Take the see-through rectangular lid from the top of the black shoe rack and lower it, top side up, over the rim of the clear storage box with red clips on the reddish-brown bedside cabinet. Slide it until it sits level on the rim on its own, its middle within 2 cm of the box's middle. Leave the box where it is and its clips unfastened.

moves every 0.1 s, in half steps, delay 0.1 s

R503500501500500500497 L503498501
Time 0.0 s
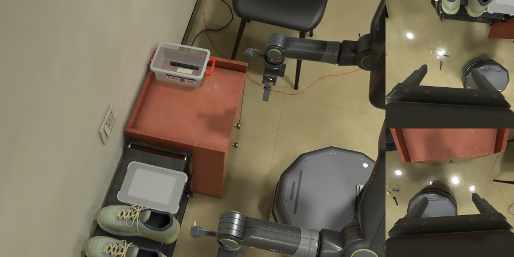C558 R564831500500600500527500596110e633764481 L517810340500600500527500596110e589748325

R494496494496500501500 L501500515505500502500
R483490483489502506491 L498504535512502504494
R470484470481504511500 L495508557520502508500
R461478461475506513493 L493508575527500511489
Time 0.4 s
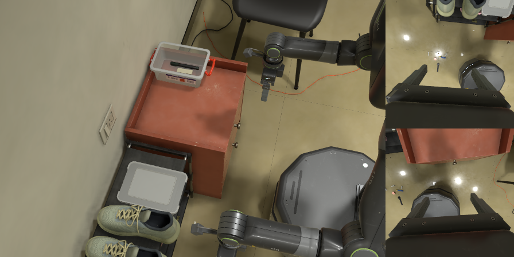C558 R561829497497600495528506596101e633764481 L517811345498600507528494596110e589749326

R454470455471506515500 L492506586532500512500
R452464449469506515493 L492502592534500513487
R452458449467506516500 L491496593534498513500
R452454449467506516494 L492490590534496513496
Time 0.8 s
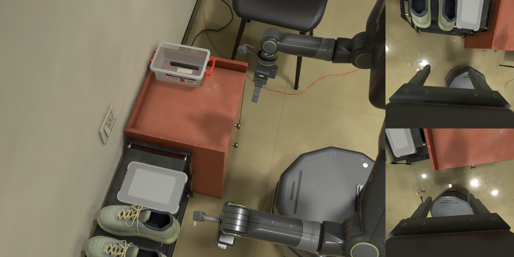C558 R550823486485595474530530591088e629764482 L515813364489595531529474592095e591752331

R455450450467504514500 L491484588535494515500
R457444452467502514494 L490480584535492515495
R459440455467502514500 L488476581534492513500
R461436457465502515493 L487472577534490513496
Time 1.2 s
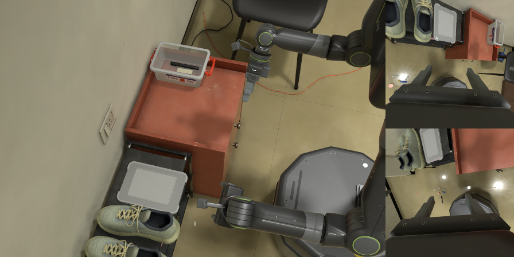C558 R540811476474584452528554579076e625763484 L512809383478582553528453584086e595756337

R464432458465502515500 L488468572534488511500
R466430459466500512494 L488466568534488511495
R469426462466500512500 L486464562534486511500
R473422465466500512494 L485462559533486509496
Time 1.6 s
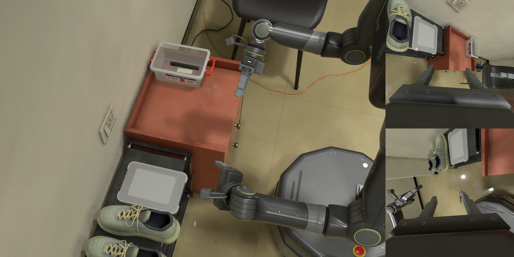C558 R531796466466566433522575562063e622763486 L509803399466563570526435571077e598759343

R478420468466498512500 L485458554533484509500
R478416469466496512493 L485456548531482510495
R482414473465496510500 L484458540531480508500
R487414475465494510494 L483458536532480506496
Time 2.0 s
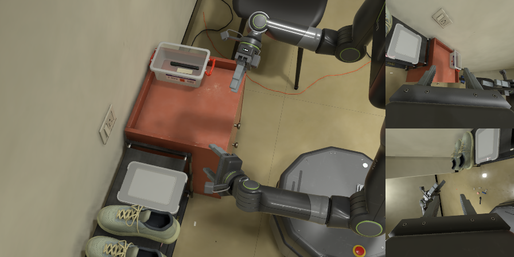C558 R526778459463543418514590541050e618762488 L505794410453542577522421557068e602761350

R490412478465494510500 L483458529531480504500
R493410481465494510494 L483460525529478504495
R497412486467492510500 L484462521529476504500
R499418492469492509500 L484464514529476503495
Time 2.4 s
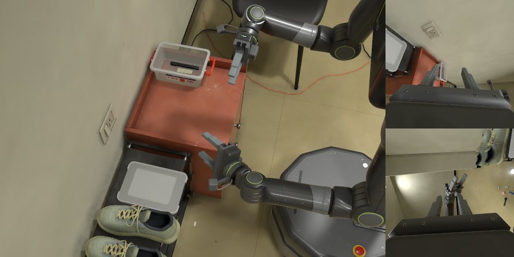C558 R523759454464518408505598517038e614761489 L501785417439522576517410540059e605763357

R502434493475494507500 L484466510527476499500
R503454497482496504500 L485468505527476499496
R504472499491496503500 L486472503528474496500
R502488499496498501497 L487478498528474494496
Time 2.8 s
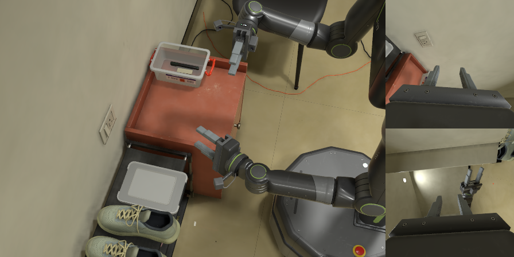C558 R523746453468501405500600501038e611760491 L497778419424507565508402520050e609764366

R502498499498500501497 L490482495526476495500
R502500499500500500497 L492486494523478494500
R502500499500500500497 L494490494517480494500
L496494495513486495500
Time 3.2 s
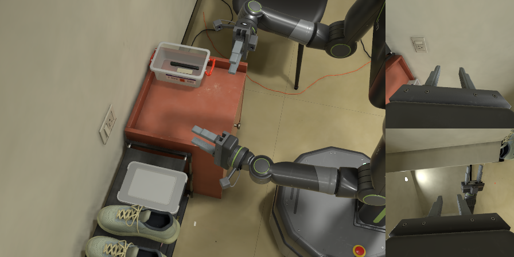C558 R523745453469500405500600500035e611760491 L494775417414501551501400504046e612764372

L499496496508492497500
L501498497502496499497
L502498499500500500497
L503498501500500500497
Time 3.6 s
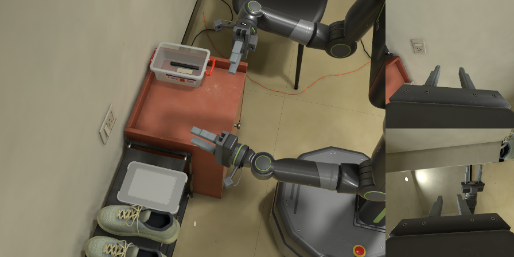C558 R523745453469500405500600500035e611760491 L494775417412500548500400500046e613764373

hold
R503498501
hold
L502498499500500500497
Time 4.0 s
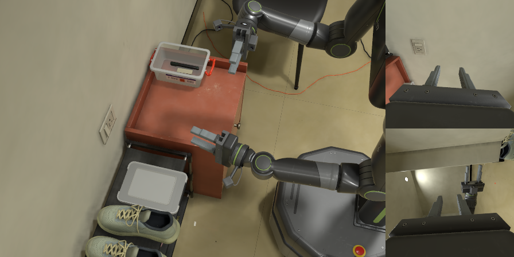C558 R523745453469500405500600500035e611760491 L494775417412500548500400500043e613764373

hold
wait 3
R504498499
hold
L502496499
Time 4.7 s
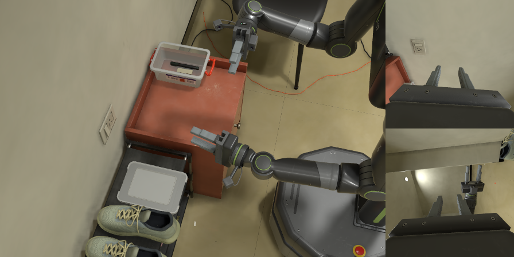C558 R523745453468500405500600500035e611760491 L494775417412500548500400500043e613764373

hold
hold
hold
L503500501
R502504499e498506501 L503506501e496506499
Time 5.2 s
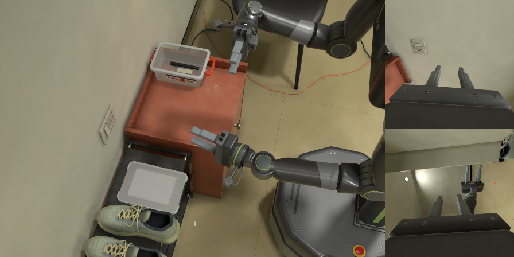C558 R523745453469500405500600500035e611760491 L494774417412500548500400500043e613764373

R502512499e498514501 L502512499e496514499
R502518499e498520501 L502518499e495522498
R502524499e498526501 L502524499e496528499
R503530501e499532503 L502530499e496534499
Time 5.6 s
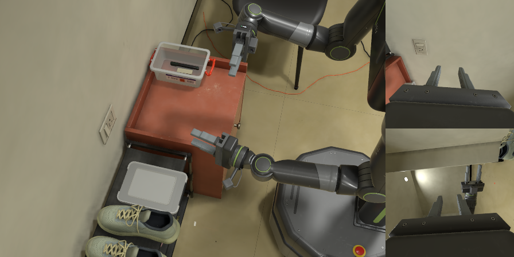C558 R523749453468500405500600500035e611763490 L494778417412500548500400500043e613767373

R503536501e499538503 L502536499e496538499
R502542499e498540501 L502542499e496540499
R502546499e498540501 L502548499e496540499
R502548499e500540500 L501548502e494540500
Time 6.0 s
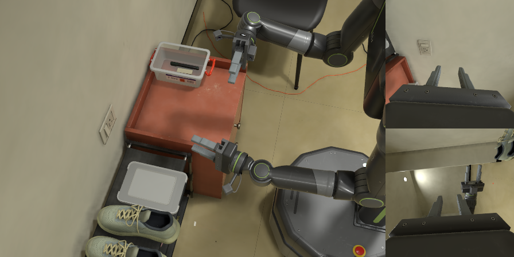C558 R523758453468500405500600500035e611771490 L494787417412500548500400500043e613775373

R502544499e498540501 L501542502e496540499
R502540499e498540501 L502538499e496540499
R502538499e498540501 L502538499e497540499
R502538499e498540501 L502540499e497540499
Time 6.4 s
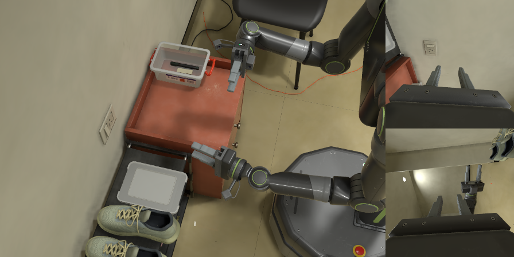C558 R523768453468500405500600500035e611780490 L494797417412500548500400500043e613784373

R503538501e498540501 L502540499e497540499
R503536501e497540503 L502536499e497540499
R502538499e496540501 L502538499e497540499
R502538499e496540501 L502538499e497540499
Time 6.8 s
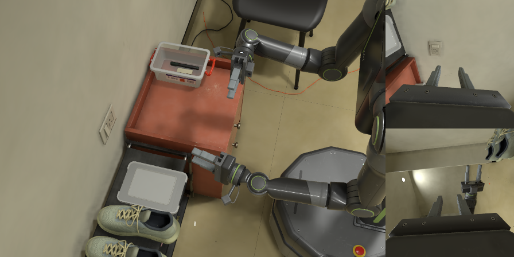C558 R524777453469500405500600500035e611789490 L494806417412500548500400500043e613793373

R502540499e498540501 L502540499e496540499
R502538499e498540501 L502538499e496540499
R502538499e498540501 L501536502e496540499
R500536500e496540501 L501536502e496540499
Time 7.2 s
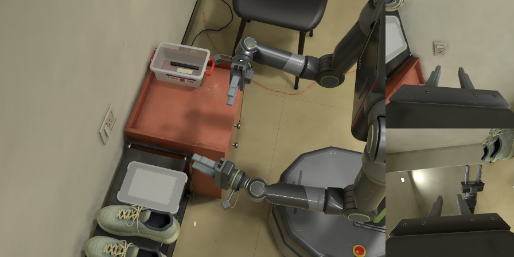C558 R524787453468500405500600500035e611800490 L494816417412500548500400500043e613804373

R500540500e496540501 L502540499e497540499
R503540501e498540501 L502540499e497540499
R503538501e498540501 L502538499e497540499
R502536499e498540501 L502536499e497540499
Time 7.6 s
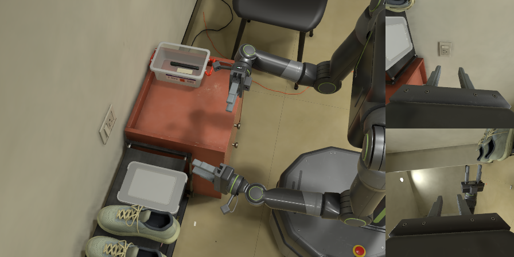C558 R523795453468500405500600500035e611807490 L494824417412500548500400500043e613811373

R502536499e498540501 L502538499e497540499
R502540499e498540501 L502542499e496540499
R502542499e498540501 L501540502e496540499
R502538499e498540501 L501536502e496540499
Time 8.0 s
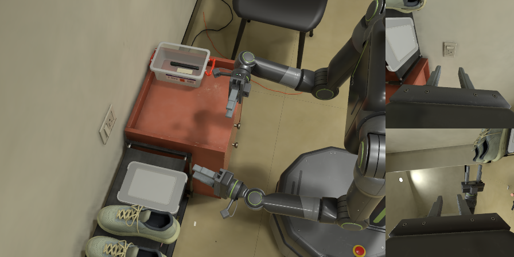C558 R523805453469500405500600500035e611818490 L494834417412500548500400500043e613822373

R502540499e498540501 L502538499e497540499
R502538499e498540501 L502540499e497540499
R502536499e498540501 L502538499e497540499
R500538500e498540501 L500536500e497540499
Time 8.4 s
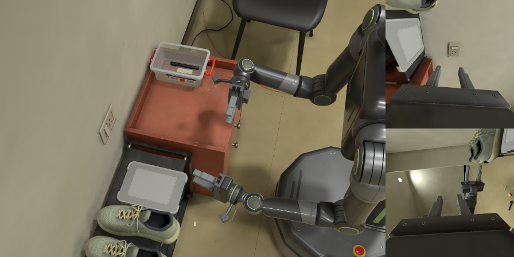C558 R524812453469500405500600500035e611825490 L494842417412500548500400500043e613829373

R500540500e498540501 L502538499e497540499
R503540501e499540503 L502540499e497540499
R503538501e499540503 L502540499e497540499
R502538499e498540501 L500538500e497540499
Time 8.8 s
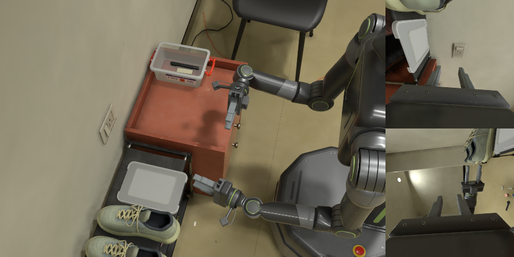C558 R524822453469500405500600500035e611834490 L494851417412500548500400500043e613837373

R500538500e498540501 L500538500e496540499
R500538500e498540501 L500538500e497540499
R502538499e498540501 L503538501e497540499
R502538499e500540500 L503538501e497540499
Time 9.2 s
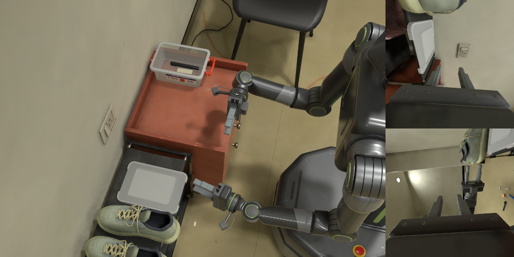C558 R523830453468500405500600500035e611843491 L494859417412500548500400500043e612846373

R502540499e500540500 L502540499e497540499
R502538499e498540501 L500538500e497540499
R502536499e498540501 L500534500e497540499
R500532500e496540501 L502530499e499540498
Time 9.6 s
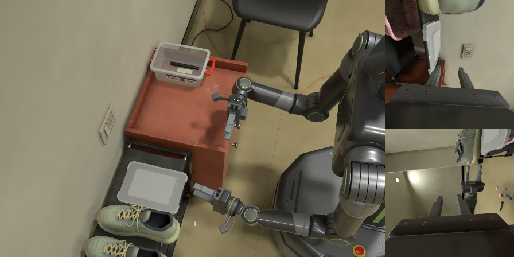C558 R524840453468500405500600500035e611854490 L494869417412500548500400500043e612858373

R500526500e496536501 L502526499e500538500
R503518501e498526501 L500520500e498528501
R503512501e498516501 L501512502e497516499
R502508499 L503506501
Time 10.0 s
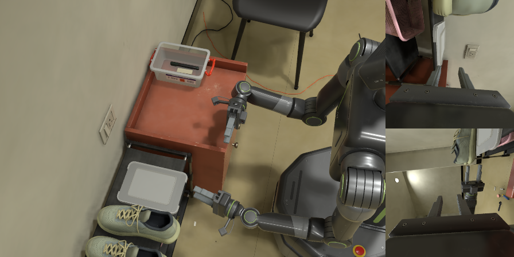C558 R524844453468500405500600500035e611859491 L494874417412500548500400500043e613863373

L502502499
hold
hold
hold
L490512501500500500497
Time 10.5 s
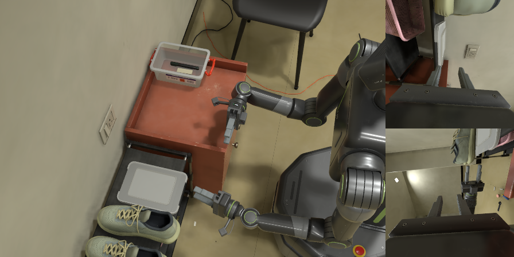C558 R524845453469500405500600500035e611860491 L494874417412500548500400500043e613864373

L478526504501500502491
L468534505
L462536507500498500486
L462526507
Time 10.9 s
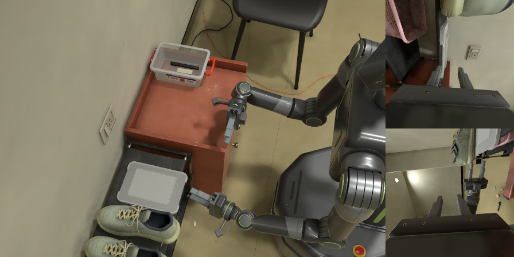C558 R524845453468500405500600500035e611860491 L489880418412499548501400500029e604864374

L465512508500498500497
L471504508
L477500506
L487498505
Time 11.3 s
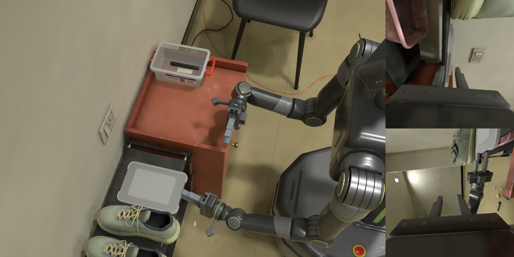C558 R524845453468500405500600500035e611860491 L481883420412499547501400500026e597864375

L496498501
hold
hold
L502498499500500500474
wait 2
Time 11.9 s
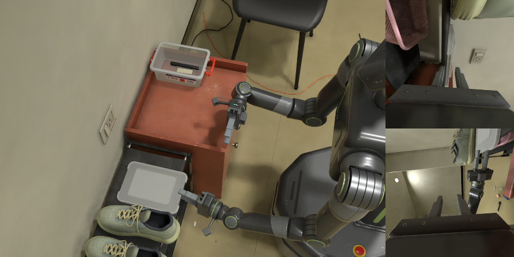C558 R524845453468500405500600500035e611860490 L480883420412500547500400500026e596864375

hold
hold
hold
hold
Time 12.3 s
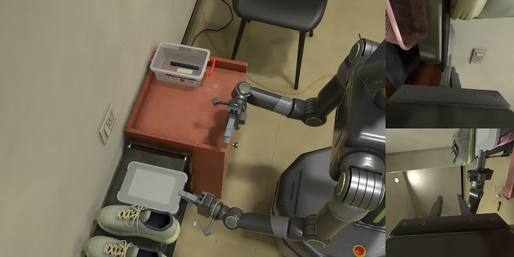C558 R524845453468500405500600500035e611860491 L480883420412500547500400500003e596864375

hold
L502486499
L504466499500504500500
L516448492500508500500
L539442484500512500500
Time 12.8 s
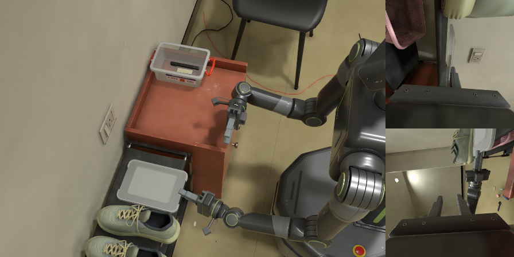C558 R524845453469500405500600500035e611860491 L481878420413500549500400500003e597864374

L559442481501516502500
L575444479501520502500
L587448475501526502500
L588452473501532502500
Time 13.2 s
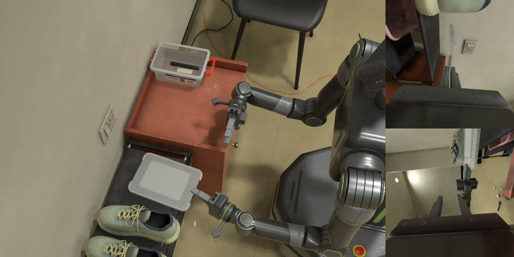C558 R524845453469500405500600500035e611860491 L497865414422500562500400501003e611863362

L580456474503536501500
L561464476502538499500
L548472479501538502500
L539478480501536502500
